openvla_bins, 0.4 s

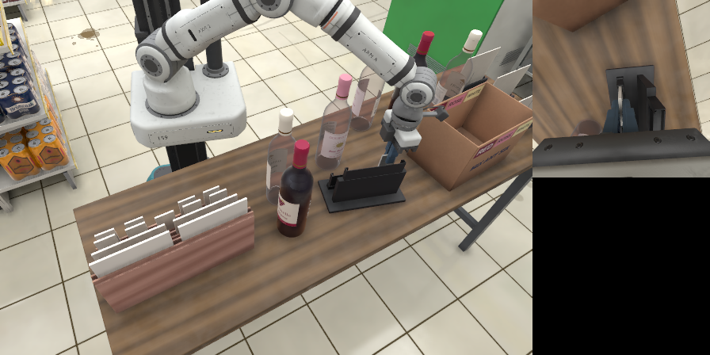R 326 -54 982, -3 64 77, 19 76 -63, 4. Camera 822, 2 -64 -77

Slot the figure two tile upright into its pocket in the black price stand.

128 133 134 128 128 128 1
